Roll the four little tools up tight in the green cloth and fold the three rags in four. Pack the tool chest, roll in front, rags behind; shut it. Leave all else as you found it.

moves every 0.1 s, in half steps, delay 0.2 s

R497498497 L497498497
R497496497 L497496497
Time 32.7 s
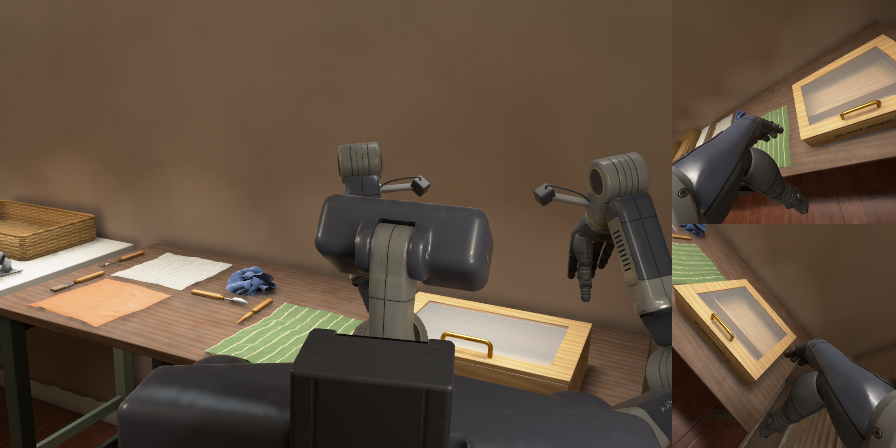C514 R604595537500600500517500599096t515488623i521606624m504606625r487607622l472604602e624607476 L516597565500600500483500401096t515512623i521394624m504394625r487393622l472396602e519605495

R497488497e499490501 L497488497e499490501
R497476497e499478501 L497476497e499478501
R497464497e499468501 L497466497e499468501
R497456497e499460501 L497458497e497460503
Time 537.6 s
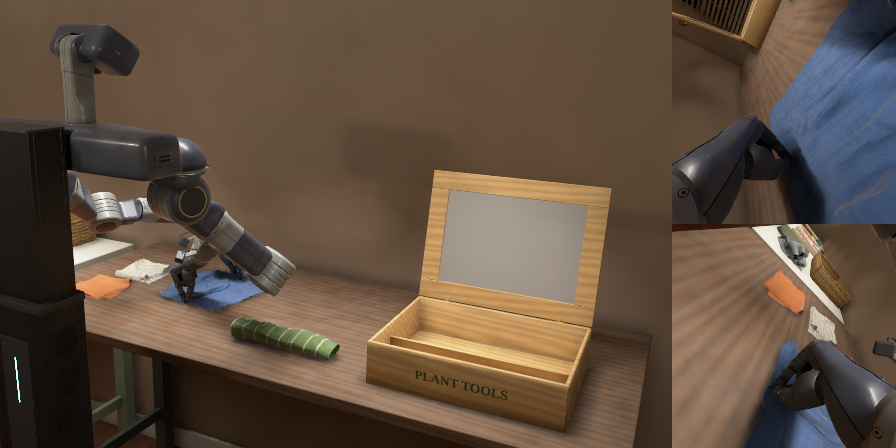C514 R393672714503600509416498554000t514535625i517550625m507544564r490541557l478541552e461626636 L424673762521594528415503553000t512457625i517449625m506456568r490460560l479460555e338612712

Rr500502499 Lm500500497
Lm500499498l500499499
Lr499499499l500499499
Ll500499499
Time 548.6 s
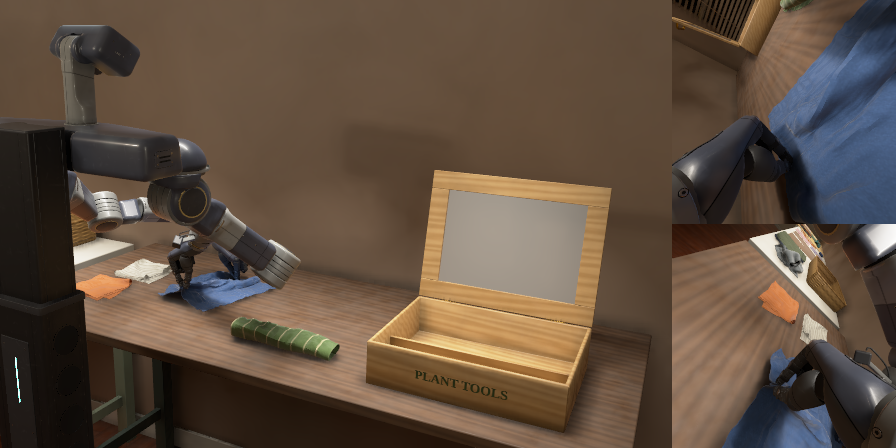C514 R392662712503600508416498554000t514536625i517550625m507545563r490543556l478542551e463622637 L424673758520595523417504556000t510459625i517453624m506456567r490460559l479460554e339612713

Lm500499498l500499499
Lr499499499l500499499
hold
Lr499498499
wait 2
L500496497499500501500t506484494i502513494m500500501r500500501l500500501
L500492494t505500499i499495501m500501505r500502503l501501503
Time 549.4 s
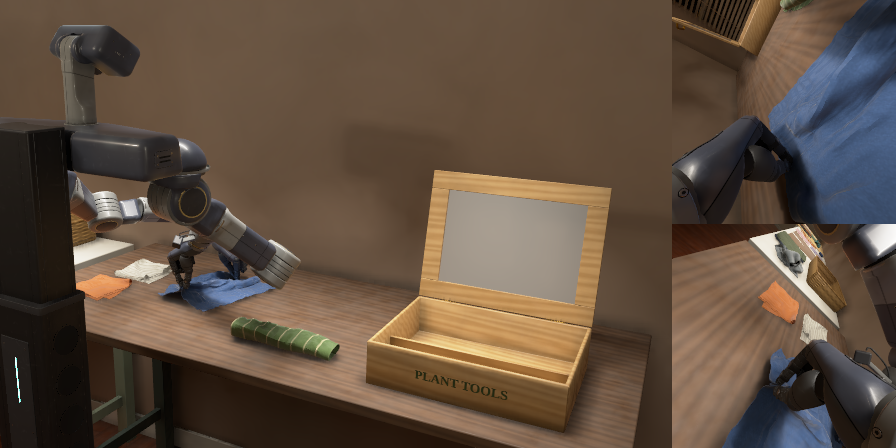C514 R392662712503600508416498554000t514536625i517550625m507545563r490543556l478542551e463622637 L424673758520595523417504556000t510459625i517453624m506455563r490457556l478458551e339612713

L503486494497498503500t505518501i498476502m500502508r500501505l501502507
L501482493496498504500t504524500i498471501m500500506r500501505l500502505
L503478491497498506500t502522500i498475500m500500506
L503478491499498504500t500512499m500501503r500500502l500500502
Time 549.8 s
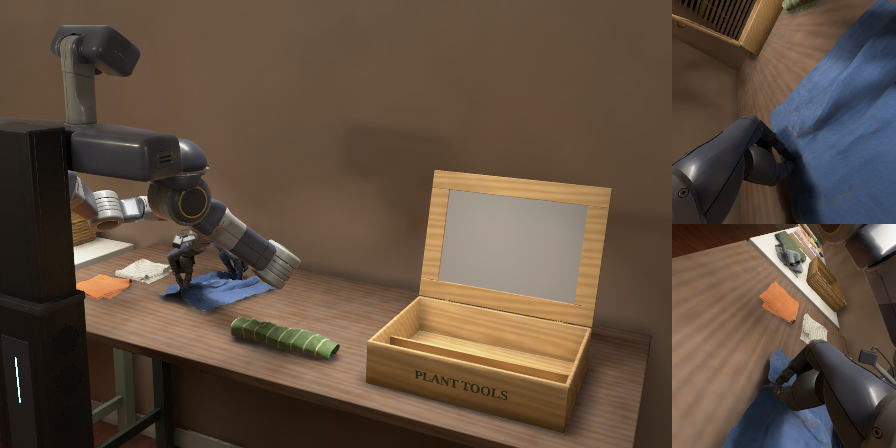C514 R392662712503600508416498554000t514536625i517550625m507545563r490543556l478542551e463622637 L424671758518596521417503555004t515468625i517440626m506457569r490458560l479460556e339611713

L503478494499498501500m500500503r500500502
L503478494r500500502l501500502e500484508
L503480494499500501500r500500502e503484506
L503482494
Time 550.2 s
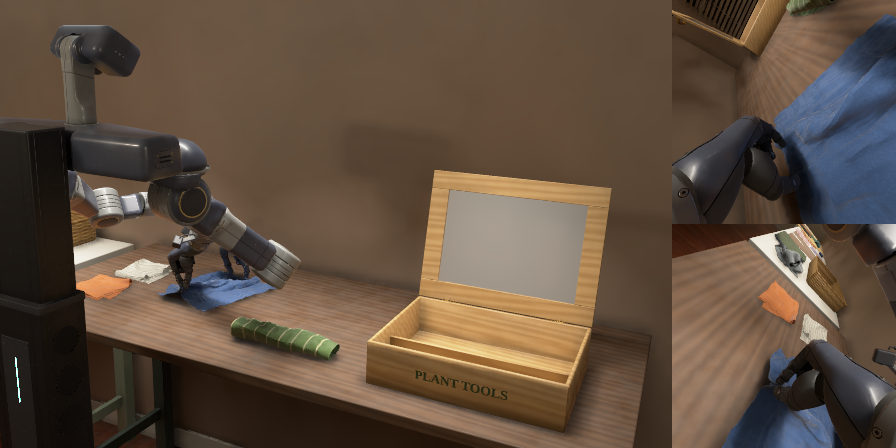C514 R392662712503600508416498554000t514536625i517550625m507545563r490543556l478542551e463622637 L425667757515597520416502554030t515484624i515422626m506457573r490459563l478461558e339609714

L504486493
L500490494r500501501
hold
Lr500501501
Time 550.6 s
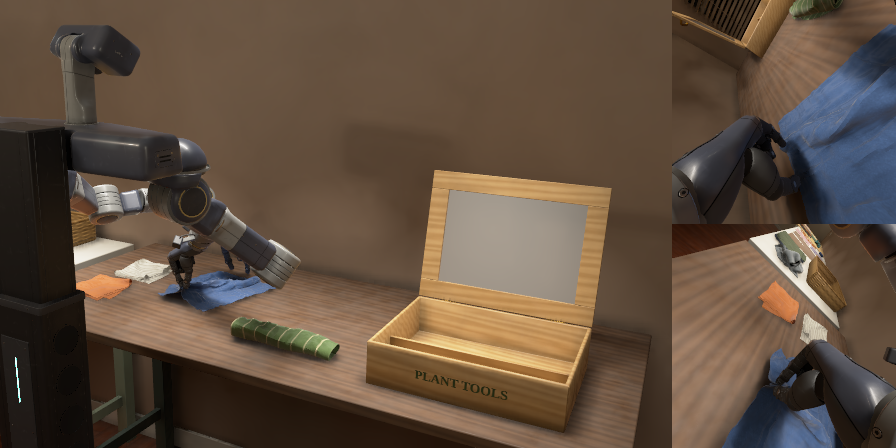C514 R392662712503600508416498554000t514536625i517550625m507545563r490543556l478542551e463622637 L426664756514597519416502554031t515485624i515422626m506456574r490459565l479461559e339607715

hold
L500498497
hold
L500498497
L500500497
L500504497
L500510497
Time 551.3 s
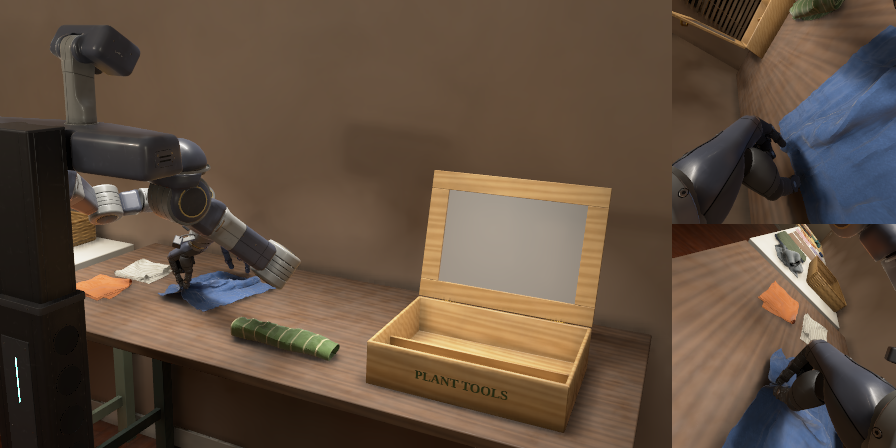C514 R392662712503600508416498554000t514536625i517550625m507545563r490543556l478542551e463622637 L425663756514597519416502554031t515485624i515422626m506456574r490460566l479461559e339607715

L503514497
L503516497499500501500
L503518497
L504518498499500501500
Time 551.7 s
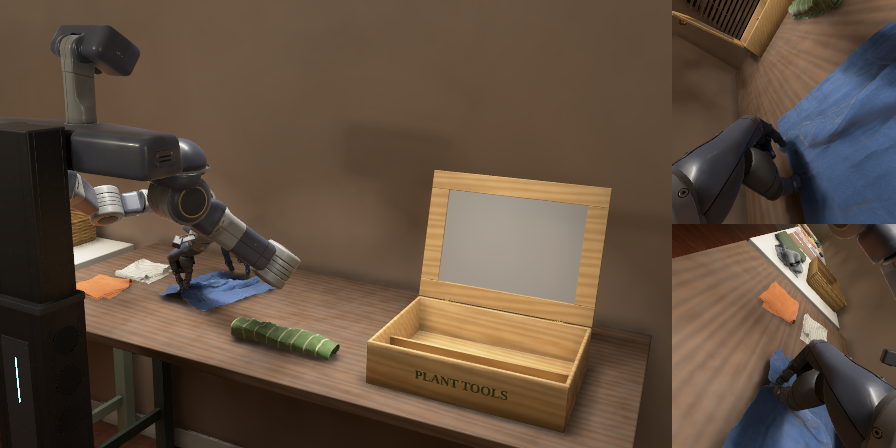C514 R392662712503600508416498554000t514536625i517550625m507545563r490543556l478542551e463622637 L426665756514597519416502555031t515485624i515422626m506456574r490460566l479461559e340608715

L503518497
L503516497499500501500
L503516497
L503512497
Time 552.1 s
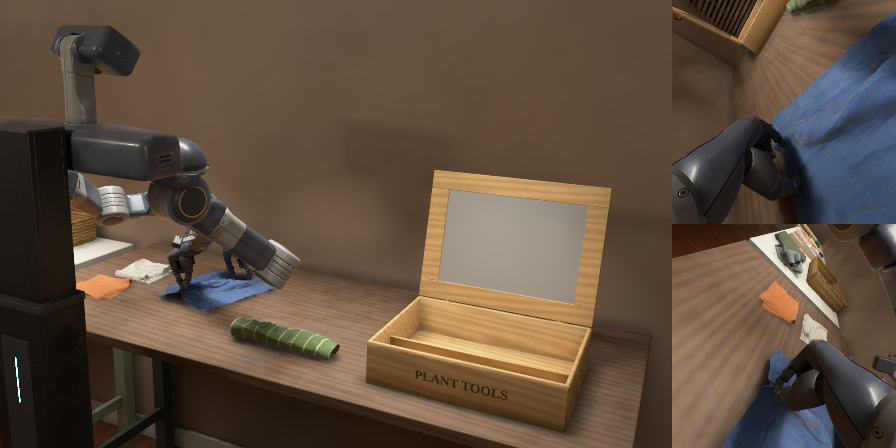C514 R392662712503600508416498554000t514536625i517550625m507545563r490543556l478542551e463622637 L427670756513597518416501555031t515485624i515422626m506456574r490460566l479461559e343608713

L500508497
L499506499
L499506499
hold
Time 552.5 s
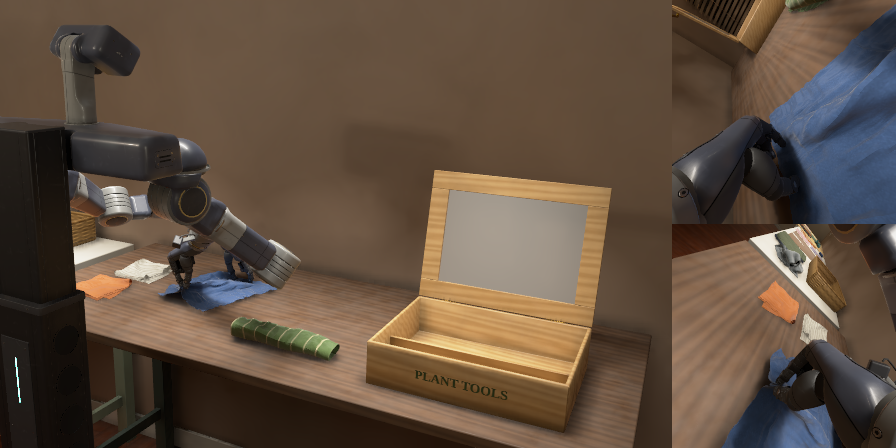C514 R392662712503600509416498554000t514536625i517550625m507545563r490543556l478542551e463622637 L427673756513598517416501554031t515485624i515422626m506456574r490460566l479461559e346608713

hold
Lt500495500i500505500
hold
Li500505500
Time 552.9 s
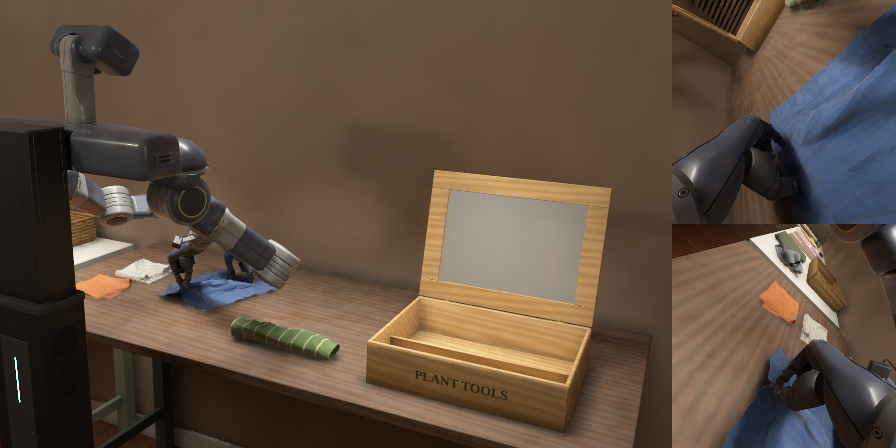C514 R392662712503600509416498554000t514536625i517550625m507545563r490543556l478542551e463622637 L428673756512598518416501554031t516485624i515422625m506456574r490460566l479461559e347608713

Li500505500
Lt500496500i500506500
Lt499500500i500506500
Li500506500
